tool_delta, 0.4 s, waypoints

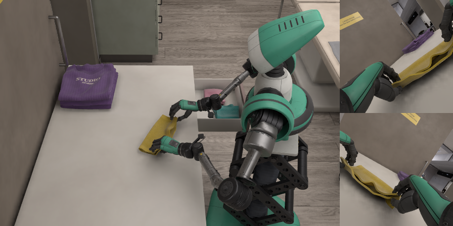R 34 1301 1406, -60 79 -10, -80 -60 9, 11, tips 16 35 124, 21 61 126, 3 62 126, -14 66 124, -30 65 111. L -39 1306 1204, -52 81 26, 72 59 -37, 14, tips 16 -34 123, 21 -60 126, 5 -64 127, -13 -64 123, -28 -82 110. Base. Camera 2139, 1 67 74, 100 -1 0

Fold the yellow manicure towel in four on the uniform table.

R501501497500499500536t499480501i500517499m501516500r501512498l502515498 L500499497500500500533t499518501i500482499m499486498r501487498l500501500 B500500500
